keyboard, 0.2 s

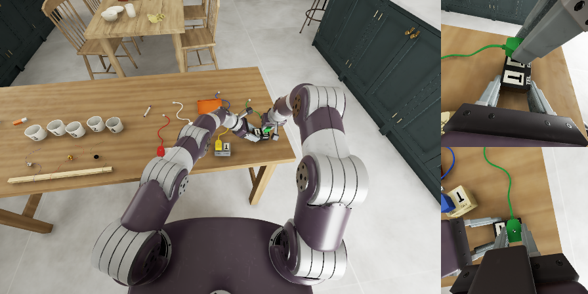R 221 689 586, -4 92 38, 100 1 9, 29. L 170 743 583, 75 66 6, 9 0 -100, 54. Camera 765, 0 83 56, 100 0 0

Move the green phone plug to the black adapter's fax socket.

R> f3 x9 L> x10
